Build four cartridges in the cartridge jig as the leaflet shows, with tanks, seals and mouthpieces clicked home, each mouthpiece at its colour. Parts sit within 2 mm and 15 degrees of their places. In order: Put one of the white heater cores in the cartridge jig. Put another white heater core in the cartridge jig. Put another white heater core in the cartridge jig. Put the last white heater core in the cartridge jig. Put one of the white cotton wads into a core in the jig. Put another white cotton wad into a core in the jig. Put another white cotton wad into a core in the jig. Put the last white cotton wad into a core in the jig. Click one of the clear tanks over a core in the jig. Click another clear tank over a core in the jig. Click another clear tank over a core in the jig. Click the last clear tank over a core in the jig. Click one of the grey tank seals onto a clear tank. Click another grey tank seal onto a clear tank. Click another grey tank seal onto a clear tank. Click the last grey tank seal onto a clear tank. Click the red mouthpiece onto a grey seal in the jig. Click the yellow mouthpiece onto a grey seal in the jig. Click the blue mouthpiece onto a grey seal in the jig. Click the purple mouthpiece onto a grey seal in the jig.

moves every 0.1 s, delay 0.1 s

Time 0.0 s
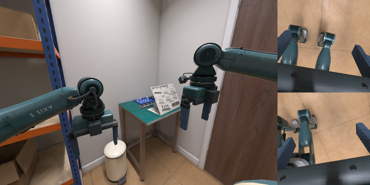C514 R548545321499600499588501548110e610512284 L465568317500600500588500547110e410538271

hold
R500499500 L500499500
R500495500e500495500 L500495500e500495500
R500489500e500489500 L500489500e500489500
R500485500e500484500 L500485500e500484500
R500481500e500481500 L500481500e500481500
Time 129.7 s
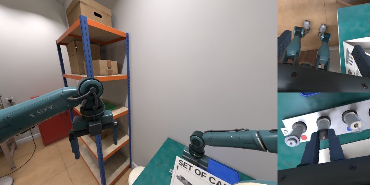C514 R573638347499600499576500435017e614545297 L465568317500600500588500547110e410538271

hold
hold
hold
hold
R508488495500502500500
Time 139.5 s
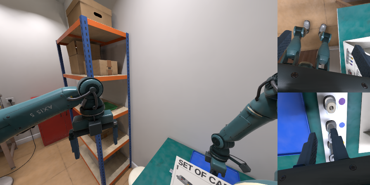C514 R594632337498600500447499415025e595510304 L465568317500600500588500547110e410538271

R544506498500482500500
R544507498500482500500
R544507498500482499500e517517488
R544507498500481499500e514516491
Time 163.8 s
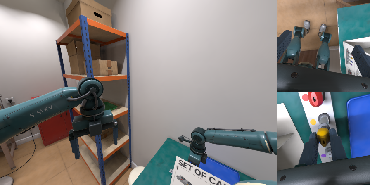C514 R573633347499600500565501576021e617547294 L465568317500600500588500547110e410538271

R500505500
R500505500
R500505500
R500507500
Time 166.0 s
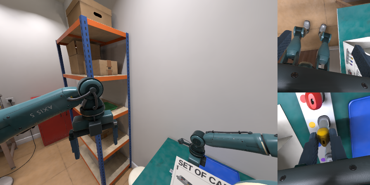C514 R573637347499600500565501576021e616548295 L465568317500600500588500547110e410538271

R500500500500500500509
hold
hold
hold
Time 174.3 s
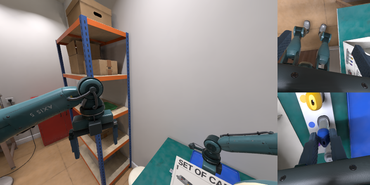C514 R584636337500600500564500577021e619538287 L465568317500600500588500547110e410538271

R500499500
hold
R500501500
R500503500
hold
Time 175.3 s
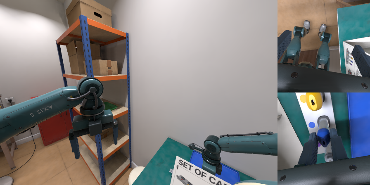C514 R584637337500600500564500577027e619538287 L465568317500600500588500547110e410538271

hold
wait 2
R505485499500501500503
R513471498499501499500
R529476494
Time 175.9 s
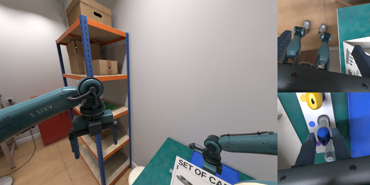C514 R585635337500600500565501576032e619536285 L465568317500600500588500547110e410538271

R543490491498501498500
R550501491498501498500e502490485
R551507490498501498500
R551509490498501498500
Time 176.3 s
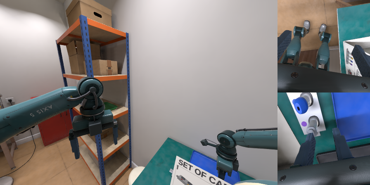C514 R602629334502600497565501576032e620529278 L465568317500600500588500547110e410538271

R551510490498501497500
R551510490498501497500
R550510490498501498500
R550510490498501498500
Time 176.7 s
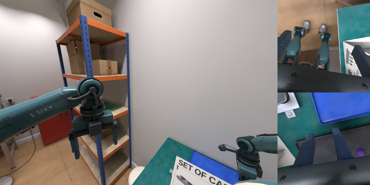C514 R624633330506600495567500575032e620529276 L465568317500600500588500547110e410538271

R550509491498500497500
R550509491498500497500
R549510490499501498500
R548513491499501498500
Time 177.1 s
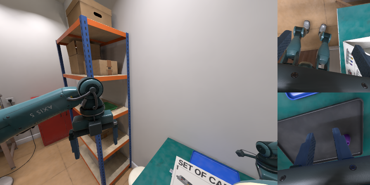C514 R647637326509599491567501574032e621534278 L465568317500600500588500547110e410538271

R544515492498501497500
R532518494
R519519496
R508512498499500499500
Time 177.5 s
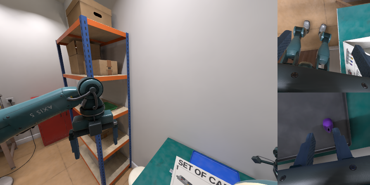C514 R665644322511599489568500573032e620543284 L465568317500600500588500547110e409538271

hold
R500500500500500499500
hold
hold
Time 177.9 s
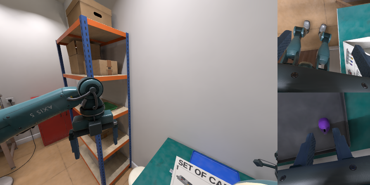C514 R667647322512599489568500573032e620546286 L465568317500600500588500547110e410538271

R500510501
R501519501500499500500
R501520502
R501515501
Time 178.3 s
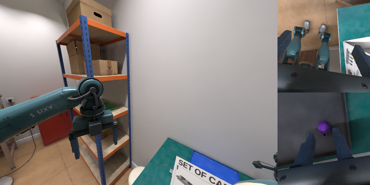C514 R667651322512599489568500573032e619549289 L465568317500600500588500547110e410538271

R500508500
hold
hold
R500500500500500500468
hold
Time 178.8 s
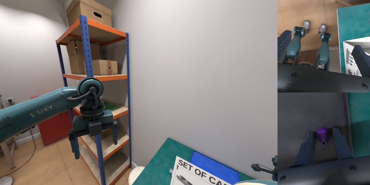C514 R668656323512599489568500574032e617552292 L465568317500600500588500547110e410538271

hold
hold
hold
hold
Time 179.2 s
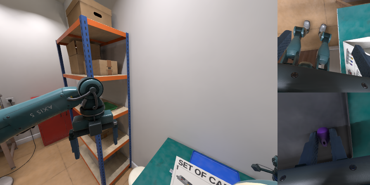C514 R668656322512599489568500574021e617552292 L465568317500600500588500547110e410538271

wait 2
R493486499
R484473500
R472470502
R459476503500499501500
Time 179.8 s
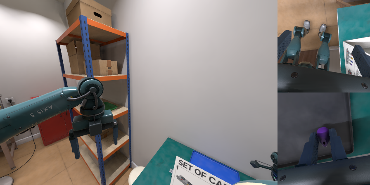C514 R663648323512599489568500574021e620546286 L465568317500600500588500547110e410538271

R453481504
R452485504
R451486504500499500500
R451486504
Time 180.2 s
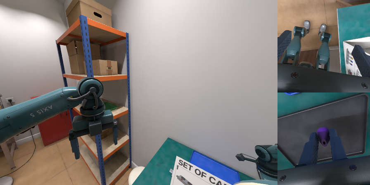C514 R642640324512599489567500575021e621534278 L465568317500600500588500547110e410538271

R451486504
R451486504499499501500
R451486504e500498498
R451487503
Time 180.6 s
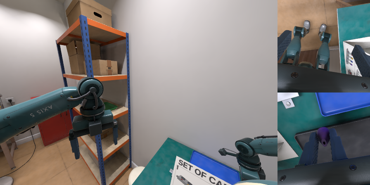C514 R620633326513599489565500576021e620529276 L465568317499600500588500547110e410538271

R451489504
R455493504500499500500
R466503503
R478511501
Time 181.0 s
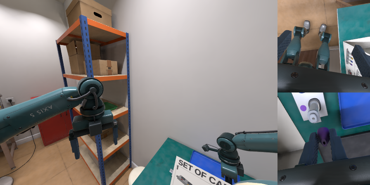C514 R600629327513599489564500576021e620530278 L465568317500600500588500547110e410538271

R489509501
R497503501500500501500
R500500500
hold
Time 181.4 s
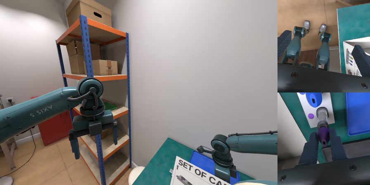C514 R596632327512599489565501576021e620533281 L465568317500600500588500547110e410538271

hold
R500503500
R500506500
R500508500
R500507500
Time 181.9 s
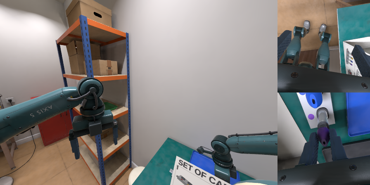C514 R596633327512599489565501576021e620534282 L465568317500600500588500547110e410538271

R500507500
R500507500
R500509500
R500511500
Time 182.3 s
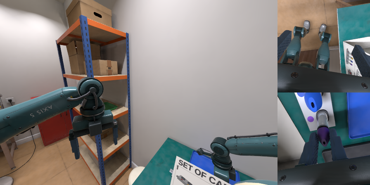C514 R596636328512599489565500576021e620535283 L465568317500600500588500547110e410538271

hold
hold
R500502499
R500498499
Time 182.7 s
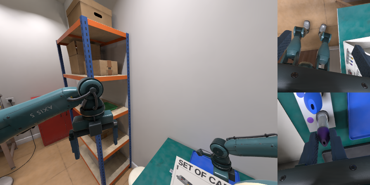C514 R596637328512599489565500576021e620536284 L465568317500600500588500547110e410538271

R500497500
R500497500
hold
hold
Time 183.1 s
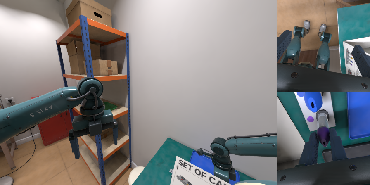C514 R596636328512599489565501576021e619535283 L465568317500600500588500547110e410538271

R499502500
R499503500
hold
hold
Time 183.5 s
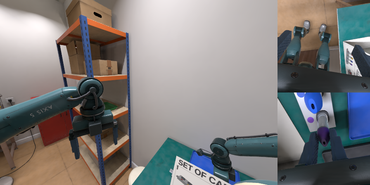C514 R596637328512599489565501576021e619535284 L465568317500600500588500547110e410538271

hold
R500500500500500500515
R500500500500500500509
hold
hold
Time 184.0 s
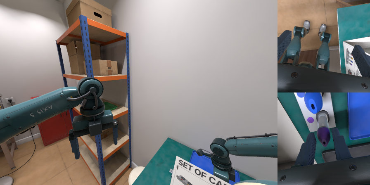C514 R596637328512599489565501576031e619535284 L465568317500600500588500547110e410538271

hold
hold
R500484500
R499468500
R493459499503500503500
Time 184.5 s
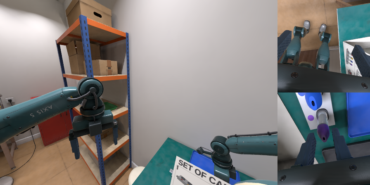C514 R595632327512599489565501576030e619534282 L465568317500600500588500547110e409538271

R486457499505500506500e503482471
R482458498505500506500e502487473
R481461499505500506500e501490476
R484468499504500505500
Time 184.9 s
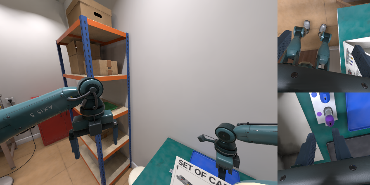C514 R589613327505600496564500576030e620526272 L465568317500600500588500547110e410538271

R488477499503500504500
R493488499
R498496500501500501500
hold
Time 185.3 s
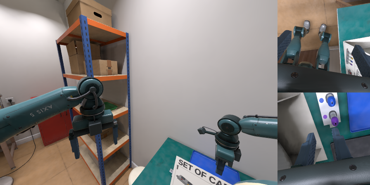C514 R585604326500600500564500577030e620524265 L465568317500600500588500547110e410537271

hold
hold
hold
hold
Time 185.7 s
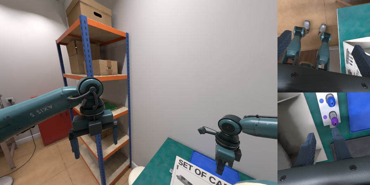C514 R585604327500600501564500577030e620524265 L465568317500600500588500547110e410537271

hold
hold
hold
hold
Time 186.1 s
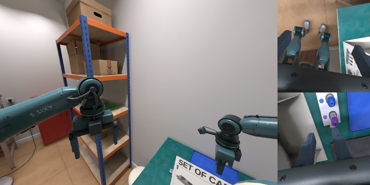C514 R585604327500600500564500577030e620524265 L465568317500600500588500547110e410537271

done
